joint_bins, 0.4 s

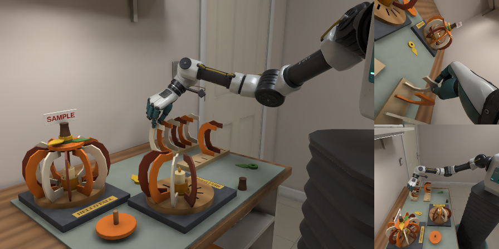R joints 29 52 69 77 -70 -72, 527 -552 144, 31 -17 -93, 66 74 9, 0, tips 15 39 124, 16 55 126, 7 44 72, -10 40 63, -21 40 57. Torso joints 449. Base. Camera 413 511 422, 0 -97 -25, -100 0 1

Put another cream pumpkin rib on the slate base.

130 133 140 130 121 139 0 128 128 128 128 128 128 128 128 124 128 129 125 128 128 127 128 128 128 128
